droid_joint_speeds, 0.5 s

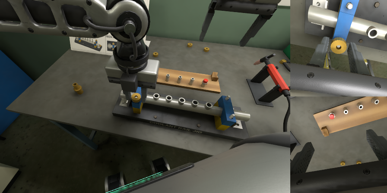R joints 119 73 -93 116 -77 107 -102, 362 -331 217, 8 -6 -99, 56 83 0, 99. L joints 106 5 -97 105 -76 81 69, 315 -58 107, 0 0 -100, -48 -88 0, 36. Torso joints 324. Base. Head -17 54. Camera 110 -22 388, 57 -18 -80, -30 -95 0

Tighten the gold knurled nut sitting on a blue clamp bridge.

[0.00, 0.00, 0.00, 0.00, 0.00, 0.00, 0.00, 0.10, 0.20, -0.04, -0.17, 0.00, 0.16, -0.19, 2.08, 0.67, -0.001, 0.000, 0.000, 0.000, 0.00, 0.00]
